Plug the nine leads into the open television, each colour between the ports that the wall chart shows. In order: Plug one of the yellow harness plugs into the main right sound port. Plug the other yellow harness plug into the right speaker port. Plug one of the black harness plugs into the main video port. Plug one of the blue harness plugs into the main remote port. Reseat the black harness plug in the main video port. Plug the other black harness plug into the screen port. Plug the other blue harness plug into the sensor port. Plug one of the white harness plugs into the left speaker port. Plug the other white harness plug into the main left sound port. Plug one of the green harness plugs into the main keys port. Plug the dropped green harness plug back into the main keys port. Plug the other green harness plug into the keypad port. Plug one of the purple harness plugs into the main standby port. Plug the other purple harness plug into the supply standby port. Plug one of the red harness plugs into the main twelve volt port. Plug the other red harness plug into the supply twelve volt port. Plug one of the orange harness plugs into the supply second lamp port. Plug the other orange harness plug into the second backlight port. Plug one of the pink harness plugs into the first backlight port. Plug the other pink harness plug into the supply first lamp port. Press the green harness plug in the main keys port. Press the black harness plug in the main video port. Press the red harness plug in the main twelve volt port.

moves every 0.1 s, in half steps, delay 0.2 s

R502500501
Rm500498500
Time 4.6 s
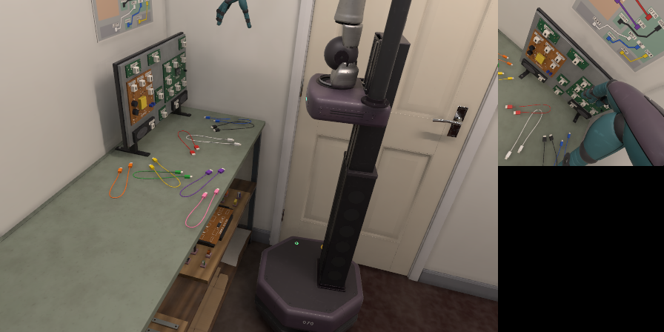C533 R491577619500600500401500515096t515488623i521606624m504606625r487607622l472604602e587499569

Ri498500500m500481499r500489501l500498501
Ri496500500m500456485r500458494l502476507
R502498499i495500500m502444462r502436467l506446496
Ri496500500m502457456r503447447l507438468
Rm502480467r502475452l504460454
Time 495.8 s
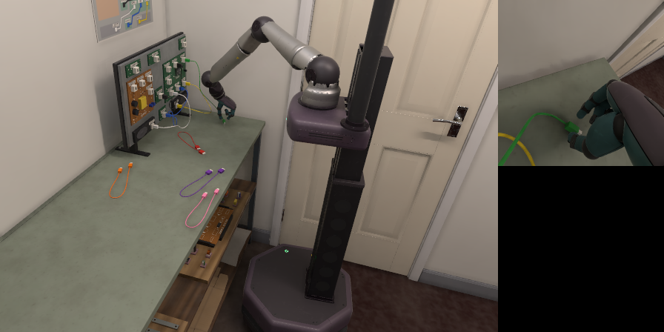C533 R483699668484598511595513528013t515527624i515566626m506543574r490540566l479539560e521583624

R498516501
Rt500504500i501494500
Rt500504500i501494500
Ri501494500
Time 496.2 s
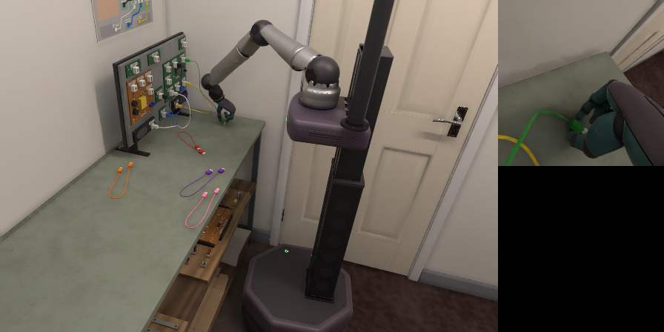C533 R482703669483598512595513527007t515530624i516561626m506543574r490540566l479539560e520586624

Rt499503500i500494500
Rt499504500i500494499
Rt500501500i500497499
Rt501506498i501494497m500500499r500500499l500500499
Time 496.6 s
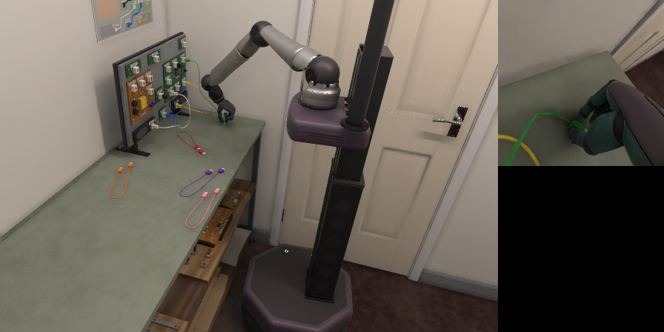C533 R482703669483598512595513527002t515533624i516556626m506543574r490540566l479539560e520587624

Rt502511496i502490496m500500497r500500497l500500497
Rt502513496i502489496
Ri502489496m500500497r500500497
Rm500500497r500500497l501500497
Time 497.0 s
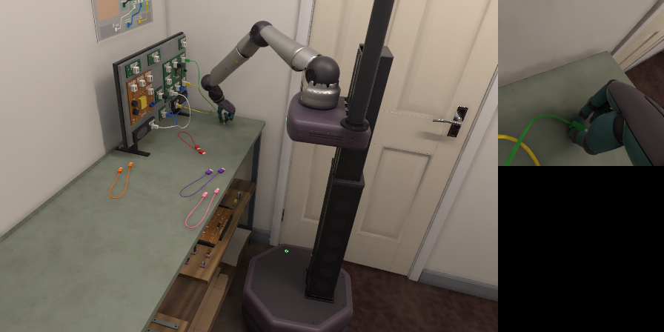C533 R482703669483598512595513527000t515534624i516554625m506543572r490540564l479539558e520587624

Rm500500497
Rm500500497r500500497
Rm500500497r499500497l500500498
hold
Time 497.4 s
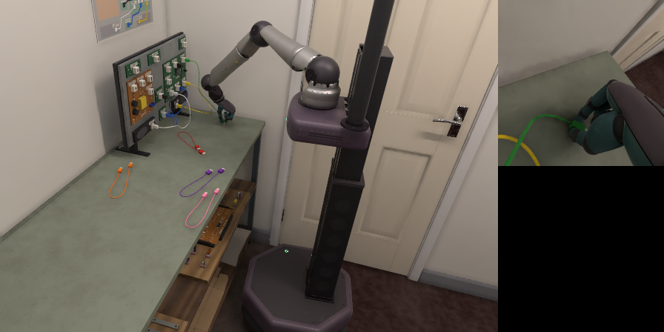C533 R482703669483598512595513527000t515534624i517554625m506544569r491540561l480539555e520587624

R501498498m500500497r500501497l500501498
hold
Rm500500497r500501498
R499498498m500501498r499501499l500501499
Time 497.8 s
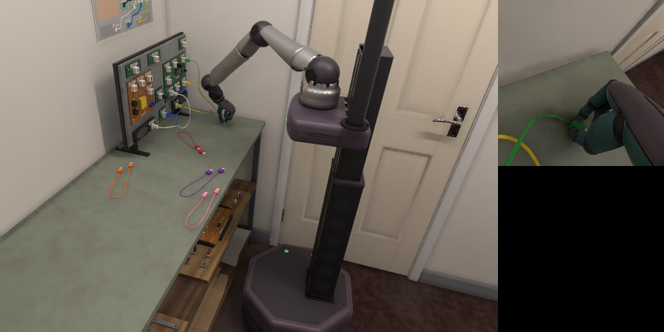C533 R482703669483598512595513527000t515534624i517554625m506544565r490541557l479540552e520587624

hold
hold
R501498498m500501499r500502499l500501499
R503496497500496500500
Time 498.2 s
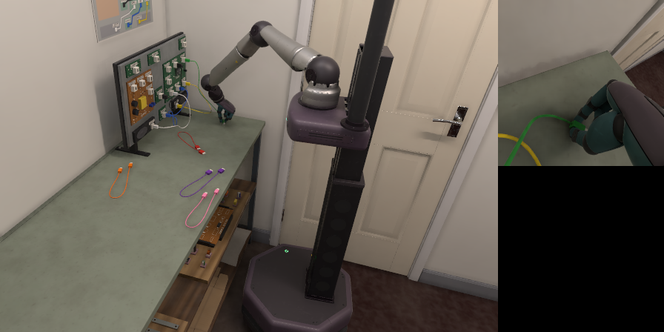C533 R482703669483598512595513527000t515534624i517554625m506545563r490542557l478541552e520587624

R505490494500488500500
R506488492500476500500
R505488488500464500500
R502492485500456500500
R499494482500452500500
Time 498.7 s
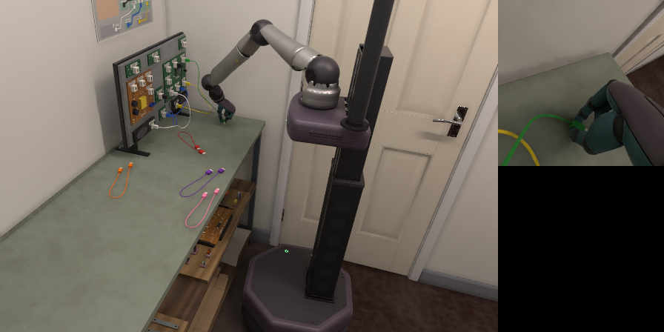C533 R482702668482598510593513534001t515534624i517554625m506546563r490543556l478542551e521583624

R496496480500452500500
R496496480500452500500
R499498482500452500500
R500498485500450500500
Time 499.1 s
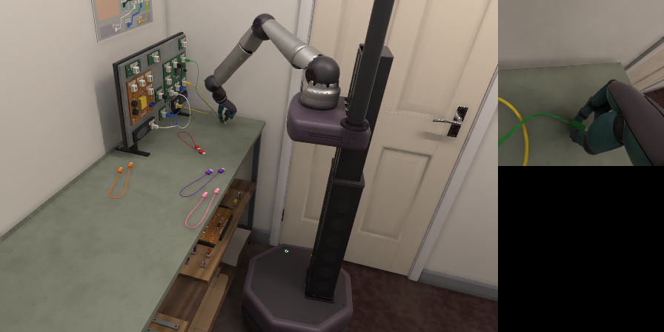C533 R482702665480598505581513557001t515534624i517554625m506546563r490543556l478542551e522578623

R505500488500450500500
R510500491500450500500
R515502494500452500500
R520502496498452499500
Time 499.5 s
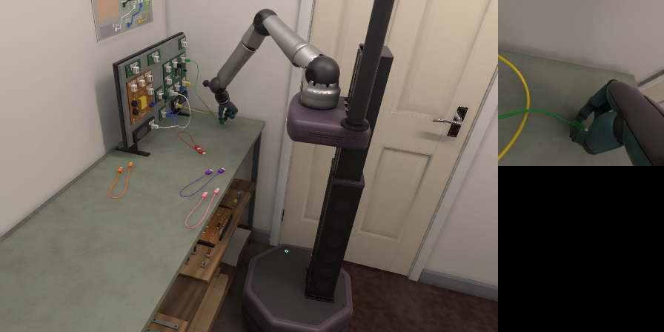C533 R481702663480598500562513577001t515534624i517554625m506546563r490543556l478542551e523574623

R523502501498454494500
R526502505497454489500
R527504507497454484500
R528504508497454482500
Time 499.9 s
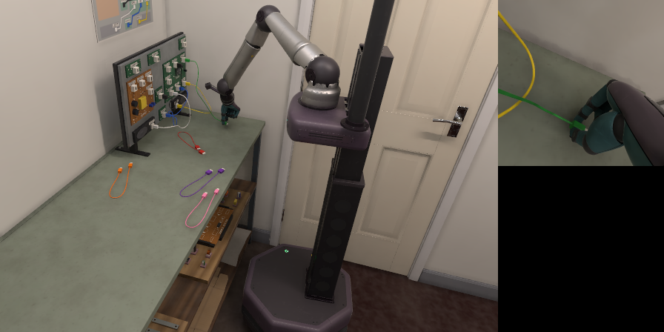C533 R485702662483598494540513591001t515534624i517554625m506546563r490543556l478542551e525571623

R526504509498456480500
R516504506499458477500
R507502502501458477500
R499502498503460474500
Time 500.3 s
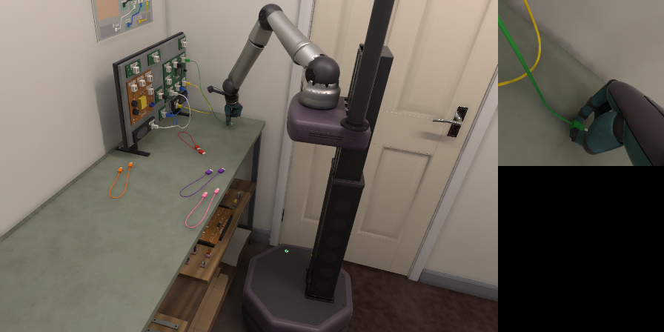C533 R489703664495599489517512598001t515534624i517554625m506546563r490543556l478542551e527571624

R497500497505460474500
R496500495506462471500
R496500495508462471500
R494500495511464467500
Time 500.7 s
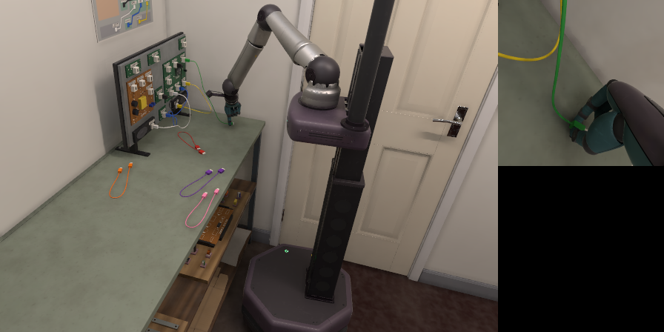C533 R490704664512599491496509599001t515534624i517554625m506546563r490543556l478542551e524571622

R494502493513466467500
R494502493515470466500
R496502493516476464500
R494504493520482461500
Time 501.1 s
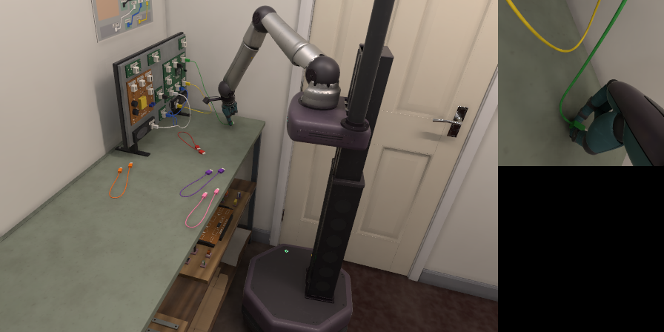C533 R489704664530595501477506597001t515534624i517554625m506546563r490543556l478542551e518573619

R494504495521490458500
R494504493523494458500
R496504495523498458500
R496506495525498457500
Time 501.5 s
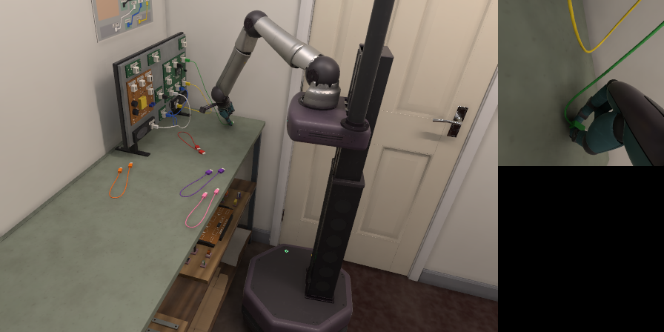C533 R489704664549586514468503595001t515534624i517554625m506546563r490543556l478542551e510579614

R496506495523500460500
R498506494521500465500
R499504496513500473500t501510497i502490496m500499501r500500501l500500501
R501502498508500485500t500503499i500499499m500501503r500499502l501499503
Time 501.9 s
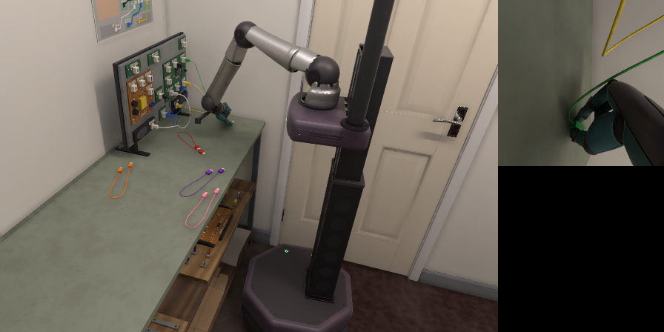C533 R489704663567570525467498595001t515534624i517554625m506546563r490543556l478542551e502589608

R504502499t500496500i499508500m500497507r500499505l501498507
Rt500493500i498512500m500499506r500498505l500498504
Rt500492500i498512500r500499504
Rt500495500i499507500m500500502l500500502
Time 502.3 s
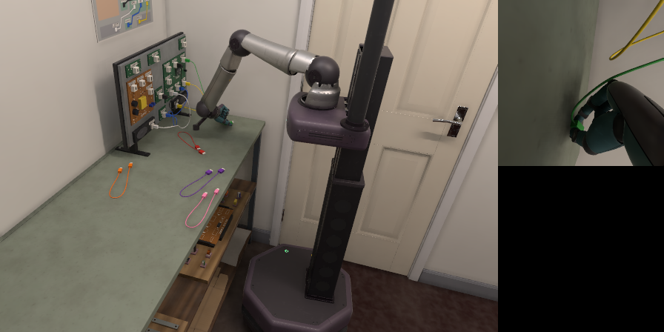C533 R489704663573562528467497594003t515533624i516558625m506544567r490542559l479540555e500593606

Ri500502500m500500502r500500502
Ri500499500m500500502r500500502
Rm500500502r500500502l500500502
Rm500500502r500500502
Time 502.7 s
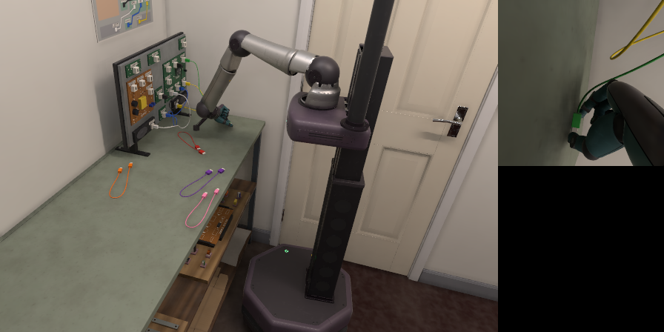C533 R489704663573562528467496594014t515527624i515567625m506544571r490541563l478540558e500593606

Rm500500502
Rm500500502r500499501l501500501
R502496499r500499501
hold
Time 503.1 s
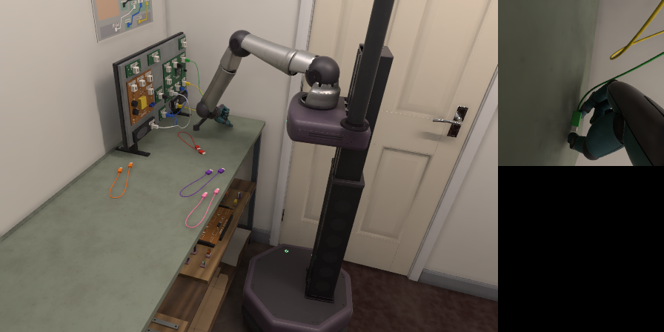C533 R489704663573562528467496594013t515527624i515567625m507544573r490541565l478539559e500593606

hold
hold
R502484499t500499500i500501500
R502468499t500504499i500496499l500500499
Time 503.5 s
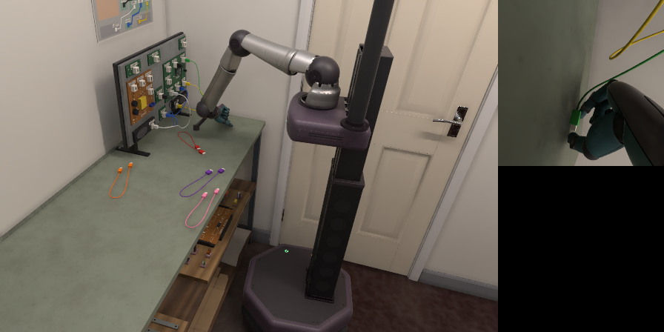C533 R489704663573562528467496594013t515527624i515566625m507543574r490540566l479539560e500592606

R500456500497500509500t500502500i500499500l500499500
R501456498492498521500t500503500i500497500l500500499
R501456498488498531500t501506499i501494499m500500497r500500498l500500498
R503460497489498533500t500498500i500501500m500500501r500500501l501500500
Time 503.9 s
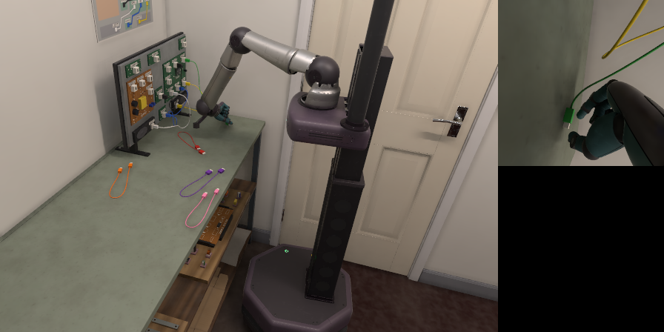C533 R489700663572564527467496594010t515529624i515565625m507543574r490540566l479539560e502586607

R501470498491500526500t500498501i500502501m500500501r500500501l500500501
R501482498i499504501
hold
hold
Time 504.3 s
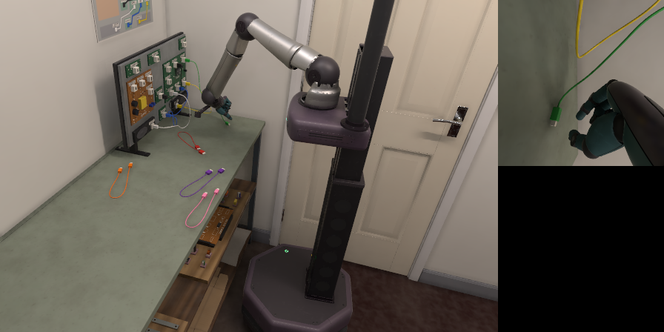C533 R488694663560576524467496594011t515528624i515565625m507543574r490540566l479539559e506575609

hold
hold
hold
R502500499
R502500501
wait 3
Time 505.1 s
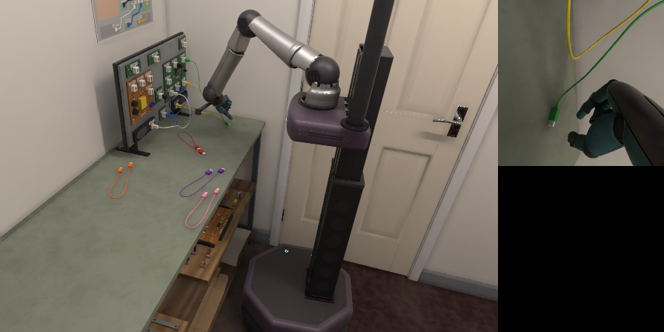C533 R488694663559577523467497594012t515528625i515565625m507543574r490540566l478539560e507575609

hold
R521488494501506504500
R543480489503512510500
R568474484503522516500
R582476482502530522500
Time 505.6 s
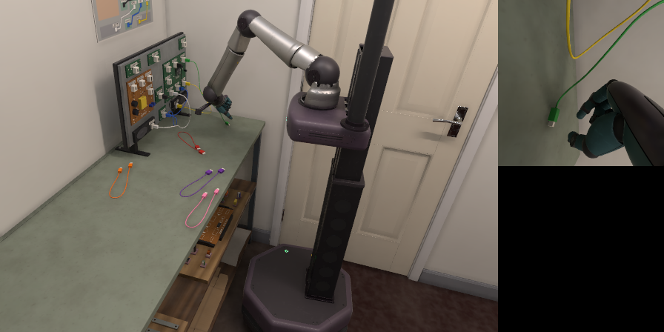C533 R489693663559577523468496595012t515528625i515565625m507543574r490540566l478539560e508573609

R586480481504536526500
R584484481504538526500
R576488483503540524500
R568492484502542522500
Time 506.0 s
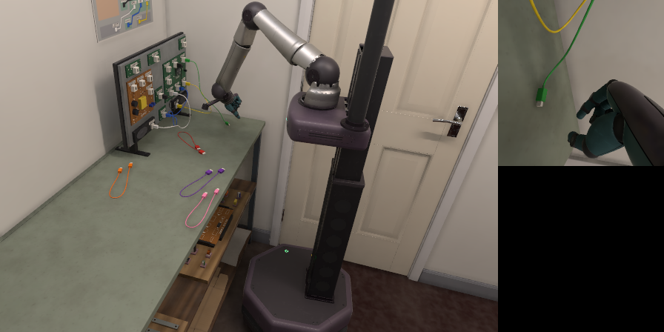C533 R501690660552584515485491598012t515528625i515566625m507543574r490540566l478539560e513565610

R561494486502542520500
R553496488503544518500
R545496491503544518500
R538498493503546516500
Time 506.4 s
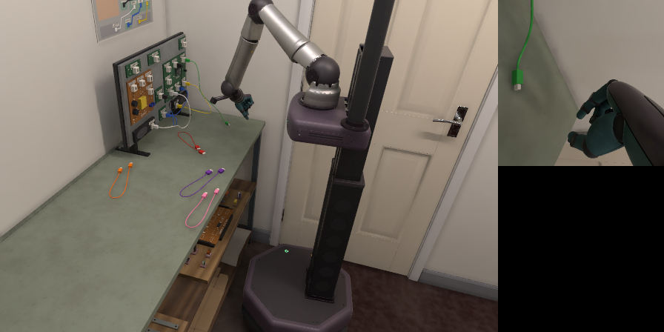C533 R512689657543590506509489599012t515528625i515566625m507543574r490540566l478539560e518561613

R530500495500546515500
R520502498500546513500
R509502502499546511500
R497504503499546511500
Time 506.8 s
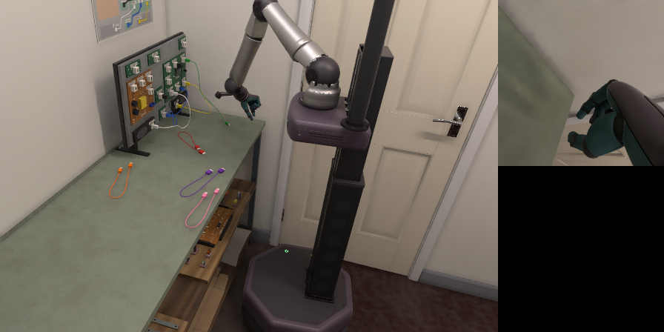C533 R517689656535593497534490593012t515528625i515566625m507543574r490540566l478539560e522561615

R479506508498546509500
R462508513498546507500
R435508521498544507500
R412512526497542505500
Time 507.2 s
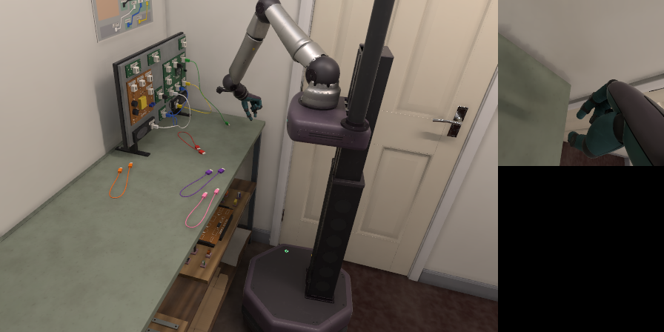C533 R516690656528595488558493581012t515528625i515566625m507543574r490540566l478539560e523565619

R391512533499530502500
R383512533499520502500
R390510529
R409508523
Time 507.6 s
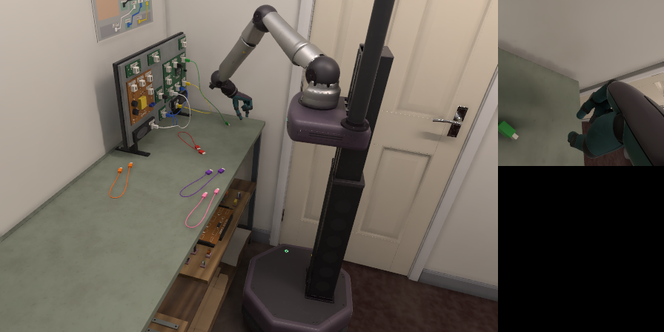C533 R501692661523596482574495567012t515528625i515566625m507543574r490540566l478539560e518577621

R441504513
R471502507
hold
hold
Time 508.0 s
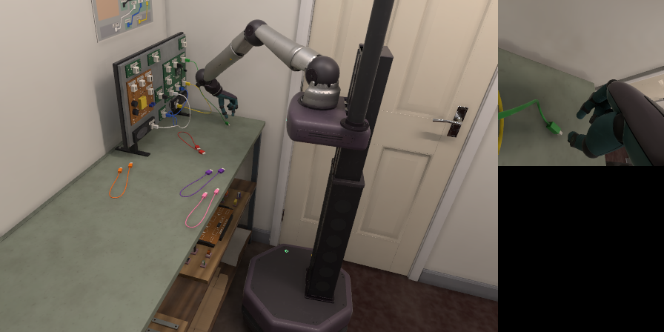C533 R487694665522596481576496565012t515528625i515566625m507543574r490540566l478539560e514587619

hold
hold
R497518503498506501500
R493538506496510501500
R493546506496510501500
